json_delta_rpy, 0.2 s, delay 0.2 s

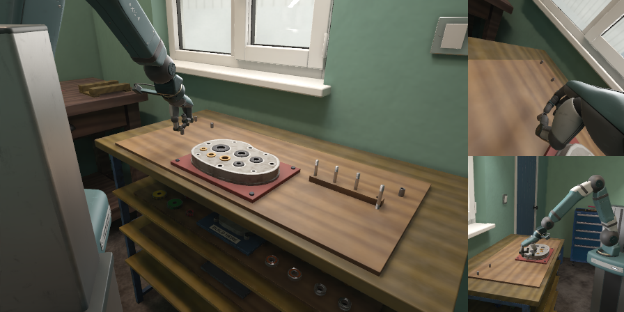R 484 -282 68, 1 0 -100, 81 -58 1, 1, tips 18 34 106, 19 57 108, 7 43 68. Base. Camera -421 -224 385, 88 -22 -41, -24 -97 1

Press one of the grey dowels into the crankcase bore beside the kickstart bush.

{"arm": {"position": {"x": -43.3, "y": -13.6, "z": 3.9}, "rotation": {"roll": 0.1, "pitch": -0.1, "yaw": -4.9}, "grip": 0.00, "index": {"index_x": 0.9, "index_y": -1.0, "index_z": -1.0}, "middle": {"middle_x": 0.0, "middle_y": 1.0, "middle_z": -1.4}}}
